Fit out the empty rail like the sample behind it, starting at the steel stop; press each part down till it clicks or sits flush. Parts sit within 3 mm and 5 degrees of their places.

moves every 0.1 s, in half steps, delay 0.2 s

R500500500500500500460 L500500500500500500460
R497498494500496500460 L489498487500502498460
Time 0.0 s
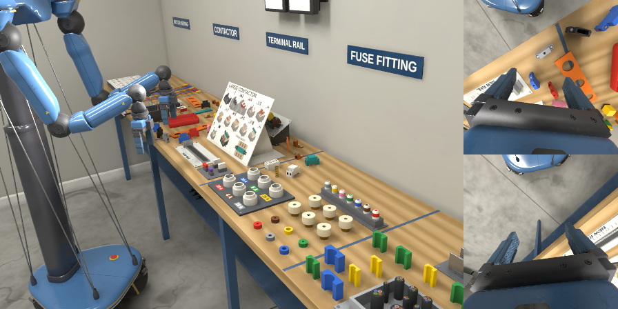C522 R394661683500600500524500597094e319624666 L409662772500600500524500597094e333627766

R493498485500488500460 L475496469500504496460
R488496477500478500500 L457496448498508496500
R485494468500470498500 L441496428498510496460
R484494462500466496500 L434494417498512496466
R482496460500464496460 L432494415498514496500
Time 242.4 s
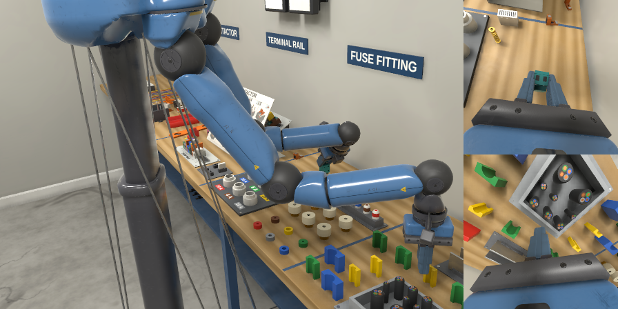C522 R590665460499600500403499524000e514613483 L569663633483573566595494531028e499625602

L502482504469504491500
L500502502467502493500
L500510502467502493500
L500508502465502493500
L498506500465502493500
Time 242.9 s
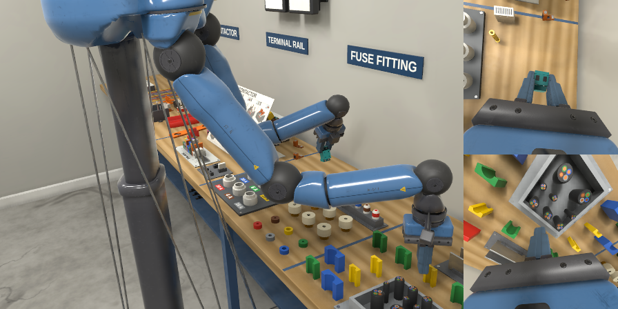C522 R590665460499600500403500524000e514613483 L568659634492590544595494530028e496626606

L498506498467502493500
L500504500467502491500
L500504500465502491500
L498504500465502493500
L498504502467500493500
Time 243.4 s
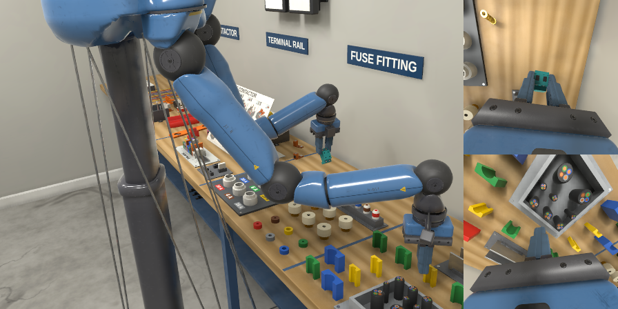C522 R590664460499600500403500524000e514613483 L568660634500599511595496530028e494626610

L498504502467500491500
L498504502465500491500
L498504504465500493500
L497504506467500491500
L495504508467500489500
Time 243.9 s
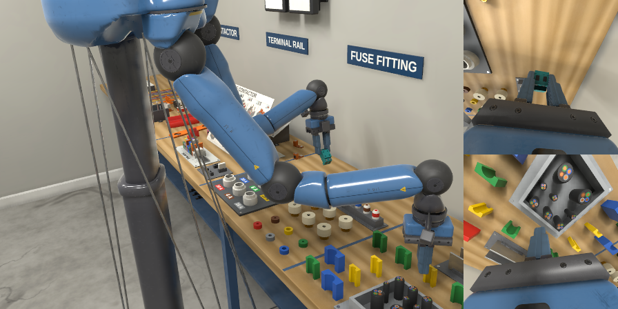C522 R590664460499600500403500524000e514613483 L568662634508597477595499531028e493626615

L495504510467498489500
L495504512467498489500
L495506514467498489500
L492514517467498491500
L492524517469498491500
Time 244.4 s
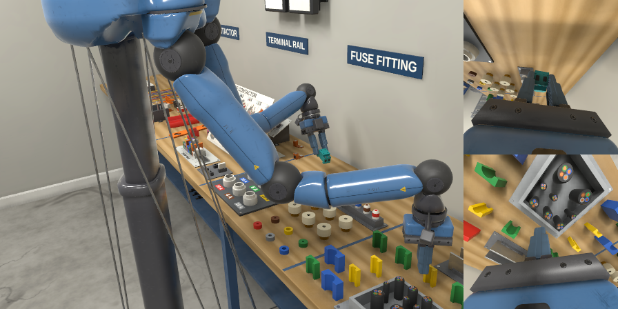C522 R590664460499600500403500524000e514613483 L567663636518585451595499532028e492626621

L495548514477498494500
L495568508486498497500
L498566504
L498550502
L498528500
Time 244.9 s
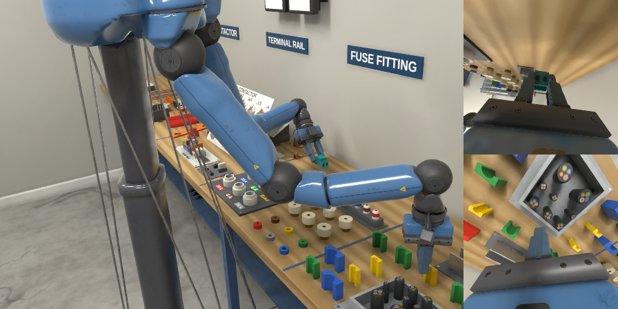C522 R590664460499600500403500524000e514613483 L565676640524570433594501534028e493624626

hold
hold
hold
hold
L500498500498500500500
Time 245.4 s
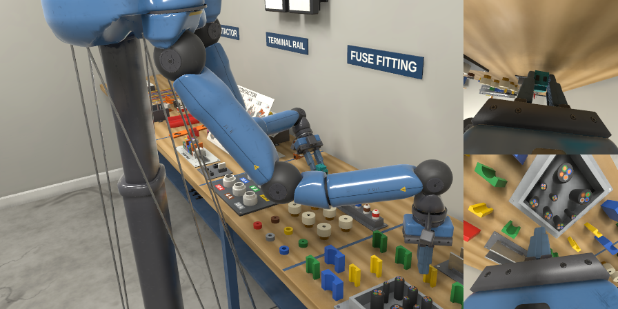C522 R590664460499600500403500524000e514613483 L565681640524571434594500534028e493624626

hold
hold
L500514500
L500526500500500498500
L500524500
L500516502
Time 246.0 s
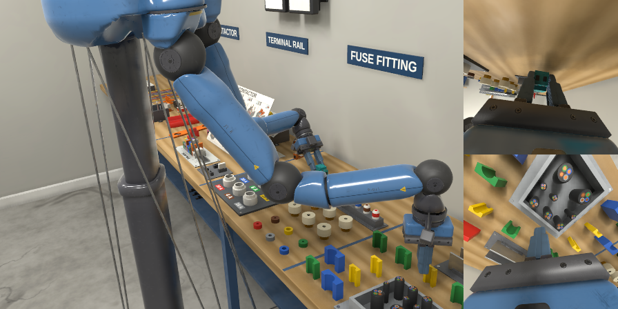C522 R590664460499600500403500524000e514613483 L565683640524570433594500534028e494624627

hold
hold
hold
L500500498500500500512
hold
hold
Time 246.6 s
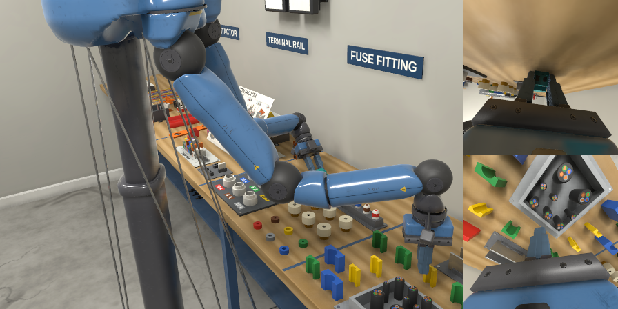C522 R590664460499600500403500524000e514613483 L565686640524570433594500534028e494624627

hold
hold
hold
L498486500
L498466500
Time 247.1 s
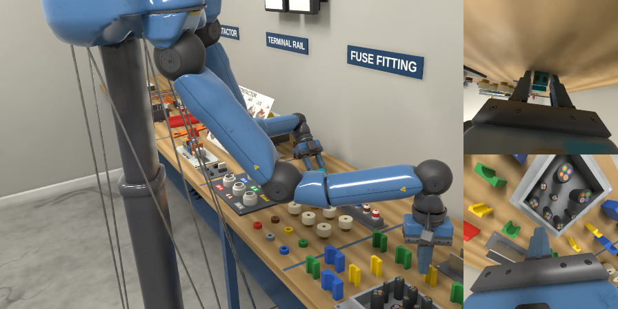C522 R590665460499600500403500524000e514613483 L566686640524570433594500534040e494624627

L500442500
L500418500502498502500
L500420498503492510523
L500448496504484518500
L500476496506478523500
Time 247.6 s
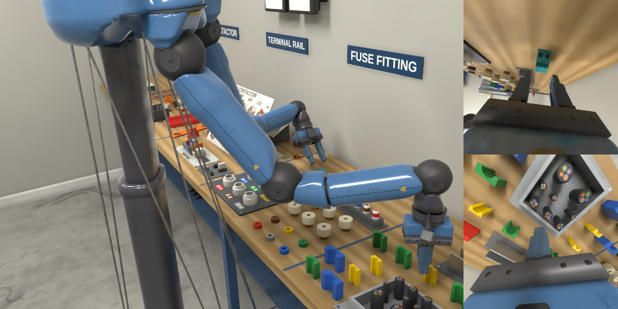C522 R590664460499600500403500524000e514613483 L566668640524573436592504538040e492625625

L500494496508476525500
L502502498508476525500
L502504496508474523500
L500504496508474523500
L500504496508474523500
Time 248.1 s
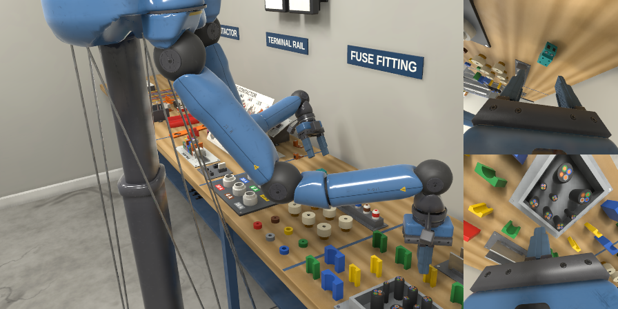C522 R590664460499600500403500524000e514613483 L566667639520583447577520560063e491626622

L500504498508472521500
L500502498510472519500
L500502496510472519500
L500502496510472519500
L500502498510472517500
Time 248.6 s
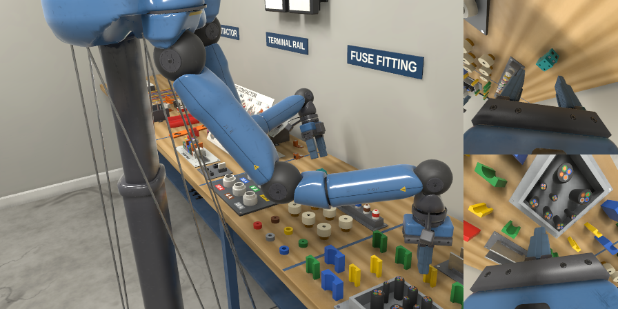C522 R590664460499600500403500524000e514613483 L566668638515590460553527580063e491626619

L500502498510472517500
L500502496511470515500
L502502496511470515500
L500504498511470513500
L500502498513470513500
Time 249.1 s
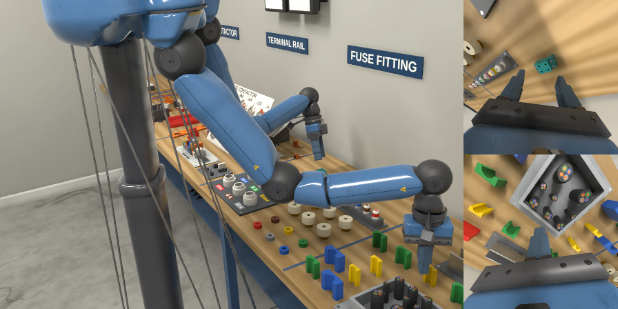C522 R590664460499600500403500524000e514613483 L566669637510595472527525593063e491627616

L500502498513468513500
L502502498513468511500
L500502496513470509500
L500500496513468509500
L500500498513468507500
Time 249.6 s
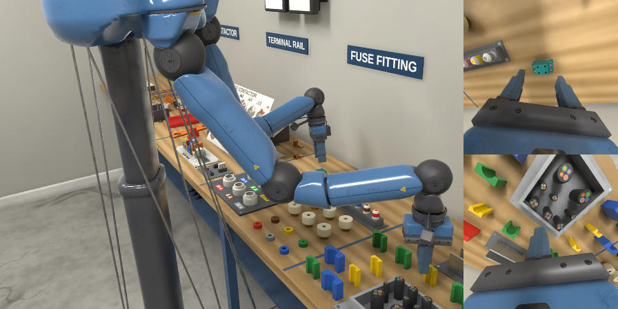C522 R590664460499600500403500524000e514613483 L567670637505599488492512599063e491627614

L500500498513470507500
L500502498511474507500
L502502498510480505500
L500500500506486501500
L500498500502494500500
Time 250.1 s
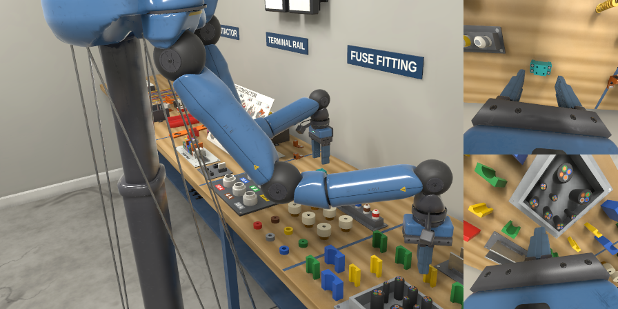C522 R590665460499600500403500524000e514613483 L567670636500600500467500594063e492627612

hold
hold
hold
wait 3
L498524498
L498548498
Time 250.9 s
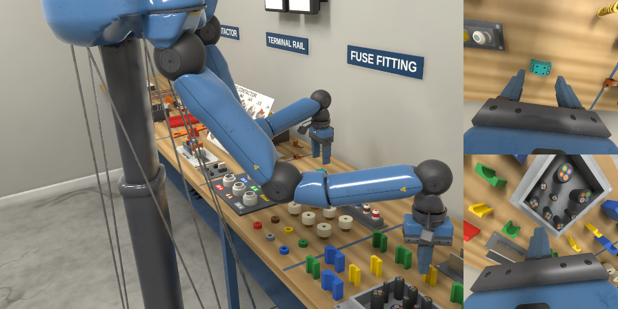C522 R590664460499600500403500524000e514613483 L567670636500600500466500594063e492627612

L498554498
L500548500
L500544500
L500538500
L498522500
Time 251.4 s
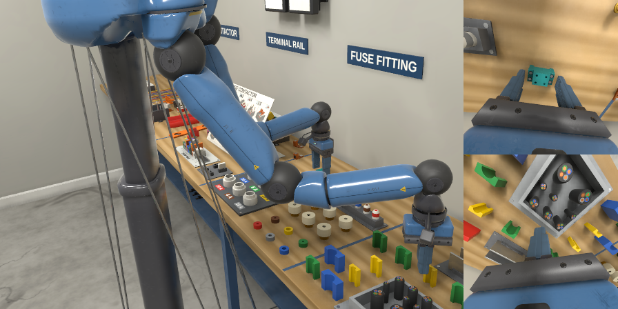C522 R590664460499600500403500524000e514613483 L567683636500600500466500594063e491627612

hold
hold
L500498500500500500460
L500498500500500500460
L500500500500500500460
hold
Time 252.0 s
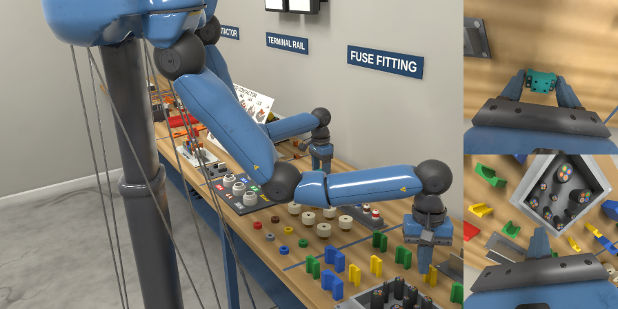C522 R590664460499600500403500524000e514613483 L567686636500600500466500594055e490627612

L500500500500500500490
L500500500500500500490
L500496500500500500490
L500476500
L498452500
L498424496
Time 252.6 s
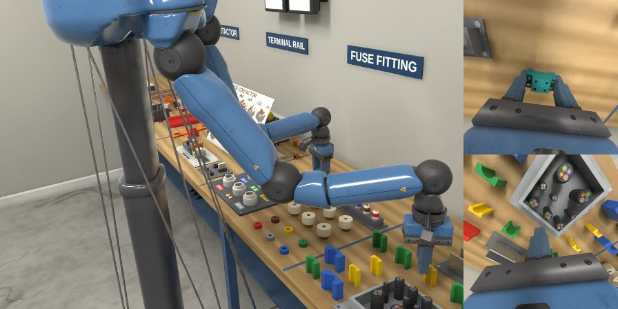C522 R590665460499600500403500524000e514613483 L567684636500600500466500594053e490627612

L495408487500494500500
L490426463500482500500
L484456440498470500500
L483478430498464500500
L483490428500462500500
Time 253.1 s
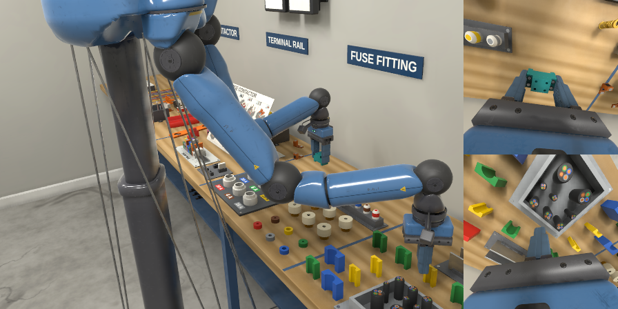C522 R590664460499600500403500524000e514613483 L564665626501600500451500587053e489628610

L481496428500462500500
L481496428498462498500
L481498428496462498500
L481496428496464498500
L481496428498464498500
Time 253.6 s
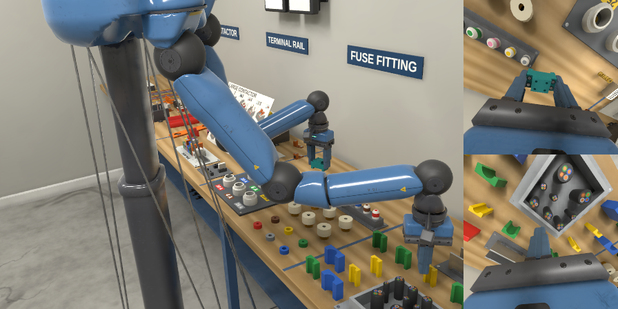C522 R590664460499600500403500524000e514613483 L560664608502600500425501566053e482629606

L483496428498462498500
L481496428496462500500
L481496428496462500500
L481496428496462500500
L481496428496464500500
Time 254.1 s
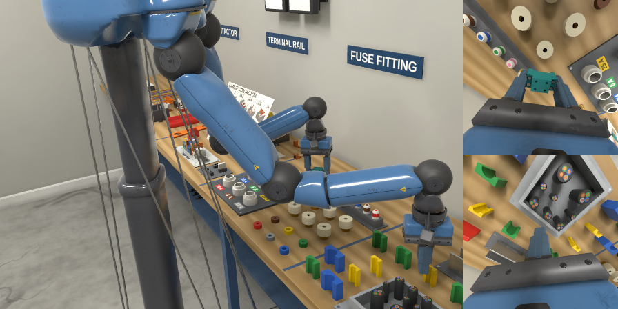C522 R590664460499600500403500524000e514613483 L554663585503600500405503532053e478629604

L483496428496464500500
L485496432496464500500
L485498444498470502500
L490498461498480502500
L494498481498490500500
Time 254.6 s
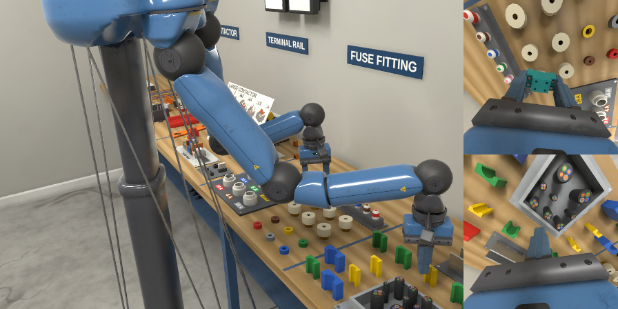C522 R590664460499600500403500524000e514613483 L549662568504600499400504501053e479629601

hold
hold
L500498500
hold
B495497500
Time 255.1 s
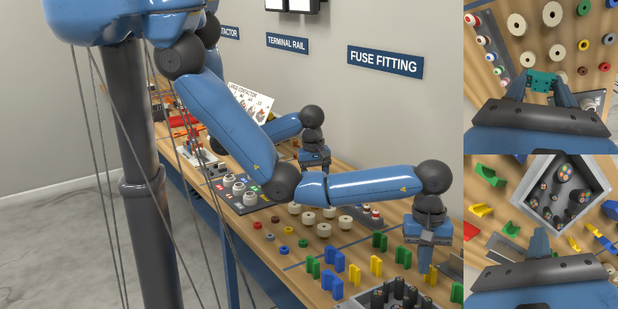C522 R590664460499600500403500524000e514613483 L549662566504600498400504498053e479629601

L500500500 B485492500
B475486500
B467482500
B460479500
B456476500
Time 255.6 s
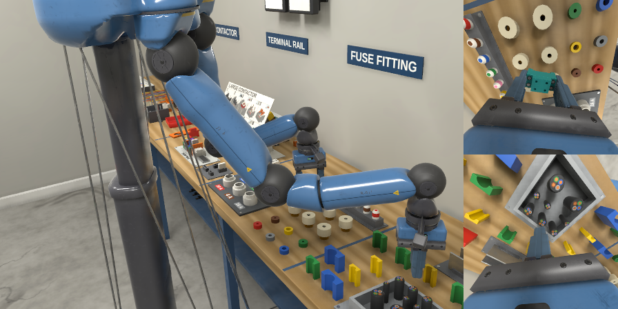C522 R578665455499600500403499524000e504613478 L537662561503600498400503498053e469629596

B455475500
B457476500
B460479500
B466481500
B473485500
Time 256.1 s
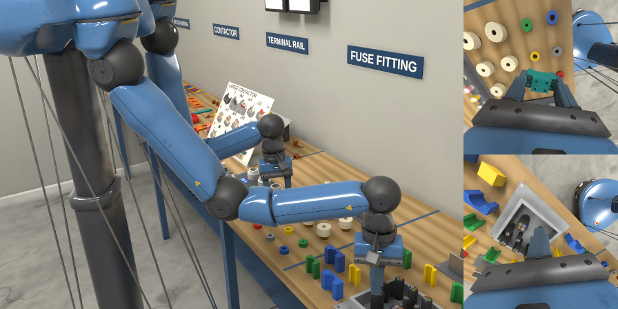C522 R552664443500600500403500524000e479613467 L511662549504600498400504499053e444629585

B482490500
B491496500
B498500500
B499504500
B496508500
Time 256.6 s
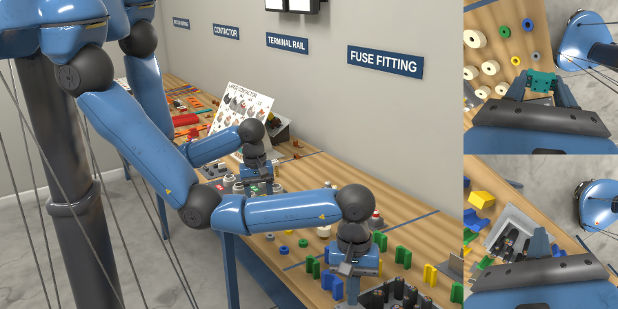C522 R545664440500600500403500524000e469613462 L504662545504600498400504499053e434629581

B494511500
B492514500
B489517500
B487520500
B487524500
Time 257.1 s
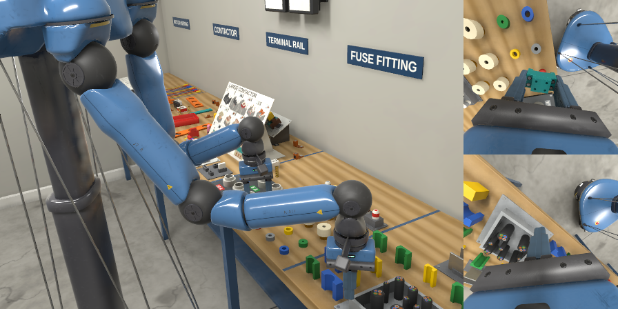C522 R542664448500600500403500524000e466613469 L501662554504600498400504499053e432629588

B486527500
B484530500
B483532500
B482534500
B480537500
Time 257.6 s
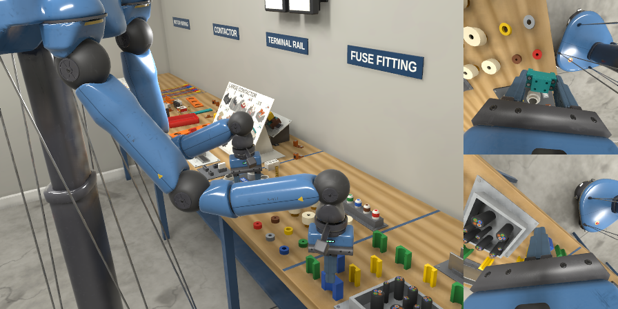C522 R534665465499600500403499524000e459613486 L493662571504600498400504499053e424629604

B478540500
B477542500
B476543500
B476545500
B475547500
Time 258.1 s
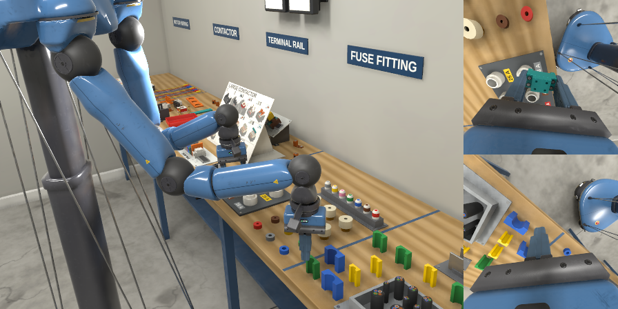C522 R524665486499600500403499524000e448613509 L483662592504600498400504499053e413629627

B474548500
B473548500
B473549500
B473550500
B473550500
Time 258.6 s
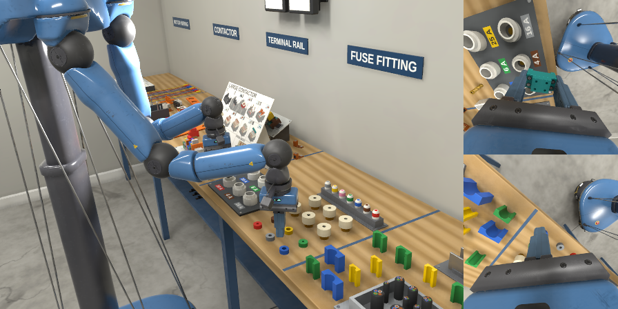C522 R510664517499600500403500524000e435613537 L469662623504600498400504499053e401629655

B473550500
B473550500
B473550500
B473550500
B474548500
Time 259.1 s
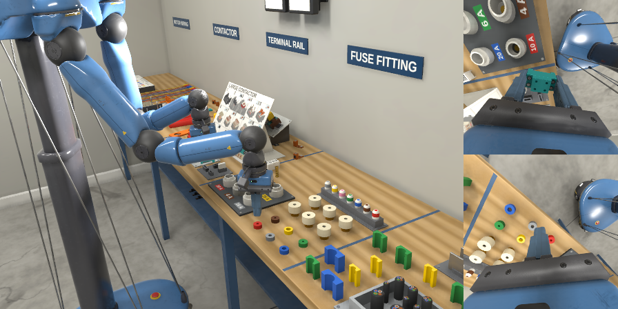C522 R497665546499600500403500524000e422613566 L456662652504600498400504499053e387629684

B474547500
B475546500
B476545500
B477542500
B478540500
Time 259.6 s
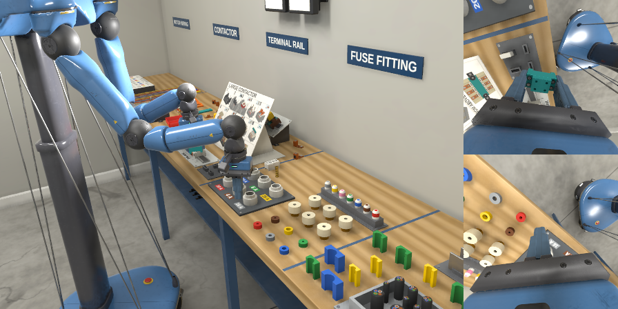C522 R485664573500600500403500524000e410613593 L444662679504600498400504499053e375629711

B479538500
B480537500
B481534500
B483531500
B485528500
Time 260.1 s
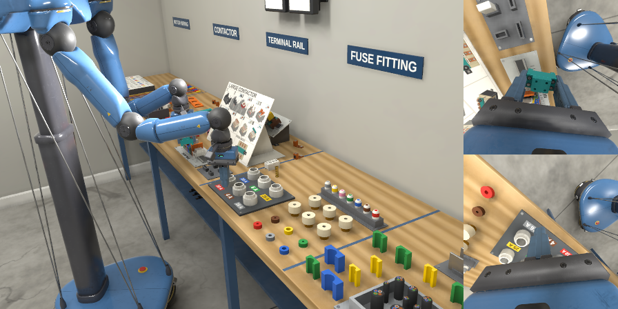C522 R475664593500600500403500524000e399613615 L435662699504600498400504499053e365629733

B486526500
B488522500
B490519500
B491516500
B493513500
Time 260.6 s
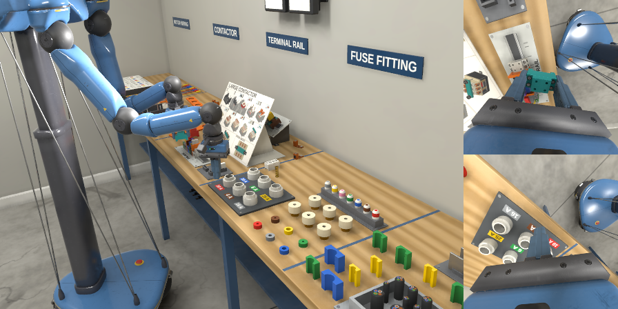C522 R469664608500600500403500524000e393613629 L428662714504600498400504498053e358629747

B495510500
B497506500
hold
B502502500
B509505500
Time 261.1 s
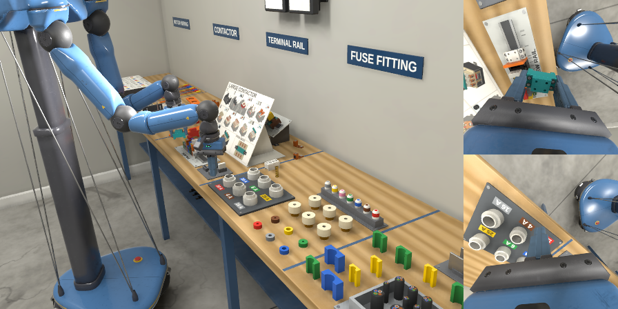C522 R467664612500600500403500524000e391613634 L426662718504600498400504498053e356629752

B516509500
B522512500
B526514501
B530516501
B531517500
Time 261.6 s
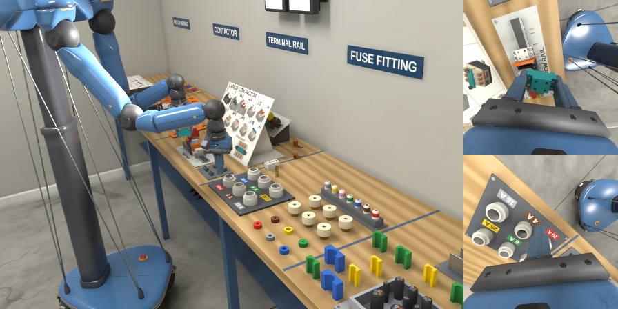C522 R478664617500600500403500524000e400613638 L437662723504600498400504498053e366629757

B530516499
B527515500
B524513500
B518510500
B512506500
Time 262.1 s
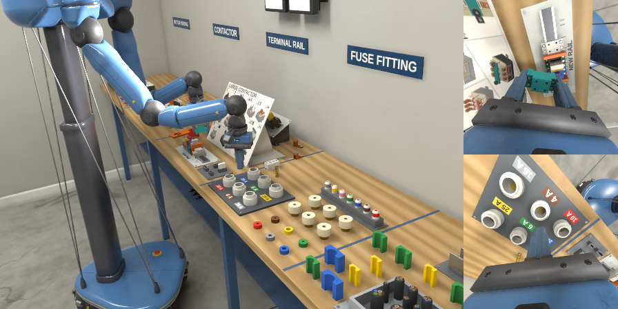C522 R494665624499600500403499524000e417613646 L453662730504600498400504498053e382629764

B505503500
hold
hold
hold
hold
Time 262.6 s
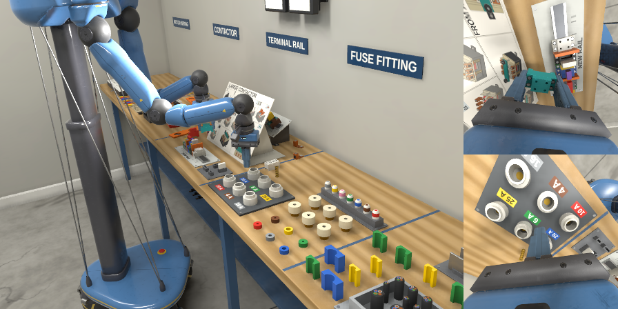C522 R496664625500600500403500524000e420613648 L455662731504600498400504498053e386629766

hold
L500500484500492500500 B500500500
L494498463498482500500
L487496445498474502500
L485496432498468502500
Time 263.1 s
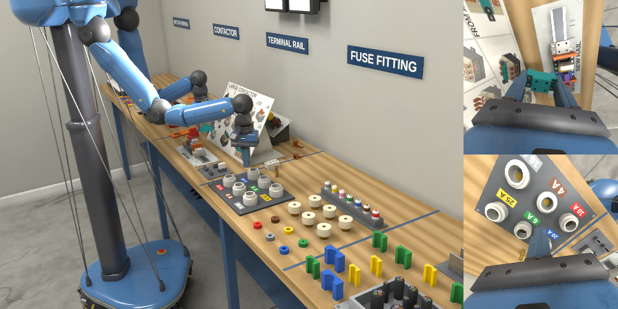C522 R497665625499600500403499524000e420613648 L455662726504600498401504489053e386629765

L485498426498466502500
L487506430498466502500
L489532447500472504500
L492558463503482506500
L494560481502490504500
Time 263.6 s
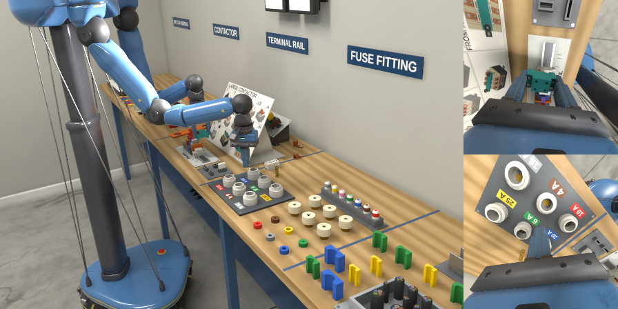C522 R496665625499600500403500524000e420613648 L451667708501600499408501461053e390628759

L496548496
L498528502500500500500
hold
hold
hold
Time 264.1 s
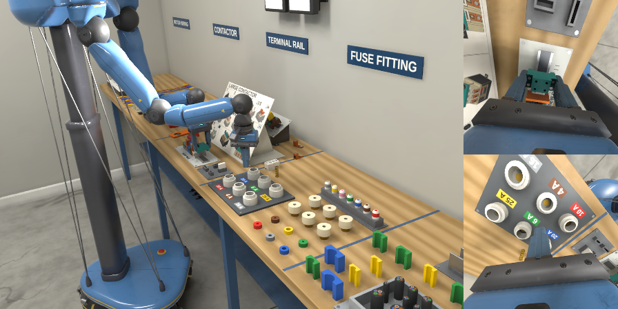C522 R496664625499600500403500524000e420613648 L450676707500600500409500458053e390628758

hold
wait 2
L496514502
L491530505
L493534505
L498528504500500500500
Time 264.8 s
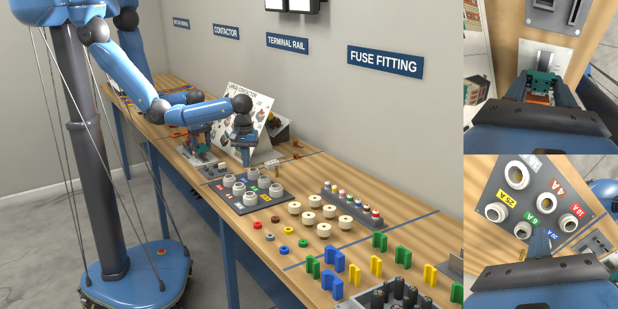C522 R496665625499600500403500524000e420613648 L449680707500600500409500458053e389628759

L498524502
L498520502
L500518502
L500520500
L500526500
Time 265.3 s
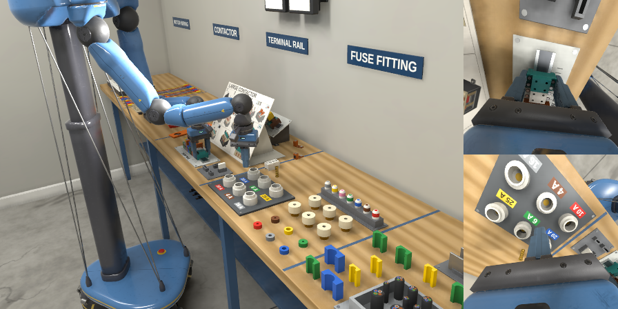C522 R496664625500600500403500524000e420613648 L449685708500600500409500458053e389628760

L502528500
L502518500
L502504500
L500502500
hold
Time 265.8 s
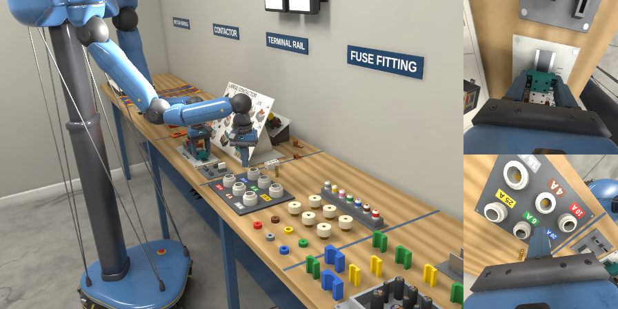C522 R496665625499600500403500524000e420613648 L449685708500600501409500458053e389628760

hold
hold
L500500500
hold
hold
